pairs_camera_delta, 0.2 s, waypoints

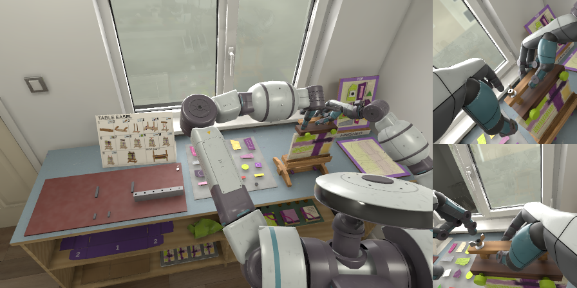R 493 -120 1267, -73 52 45, -8 -72 69, 9, tips 23 38 153, 25 77 154, 9 56 79. L 406 -118 1205, 1 62 78, -20 77 -61, 49, tips 21 -11 153, 21 -106 155, 9 -54 93. Base. Camera 1112, 2 -75 -67

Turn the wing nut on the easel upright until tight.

R: position x=+0 y=+0 z=+0 grip=-9 thumb thumb_x=+4 thumb_y=+28 thumb_z=-10 index index_x=+3 index_y=-27 index_z=-11 middle middle_x=+0 middle_y=+0 middle_z=+0 | L: position x=+0 y=+5 z=+4 rotation rx=-0.1 ry=+0.0 rz=-0.1 grip=+1 thumb thumb_x=+0 thumb_y=+0 thumb_z=+0 middle middle_x=+0 middle_y=+0 middle_z=+0 | base forward=+0 left=+0 turn_left=+0.0
